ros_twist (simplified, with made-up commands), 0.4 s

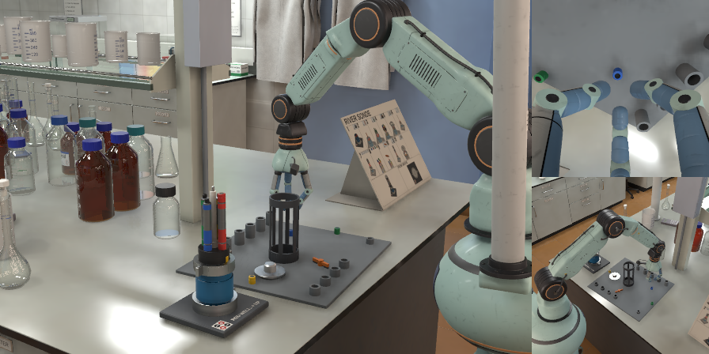R 554 -144 898, -1 1 -100, 99 13 -1, 24, tips 0 -20 146, 17 10 146, -17 10 146. Base. Camera -303 1311 1446, 52 -81 -27, -84 -54 1

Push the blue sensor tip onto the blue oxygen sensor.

twist: {linear: {x: 0.003, y: -0.015, z: -0.102}, angular: {x: 0.00, y: 0.00, z: 0.00}}
gripper: {position: 0.024}
thumb: {thumb_x: 0.000, thumb_y: 0.000, thumb_z: 0.000}
index: {index_x: 0.000, index_y: 0.000, index_z: 0.000}
middle: {middle_x: 0.000, middle_y: 0.000, middle_z: 0.000}
cmd_vel: {linear: {x: 0.000, y: 0.000}, angular: {z: 0.000}}
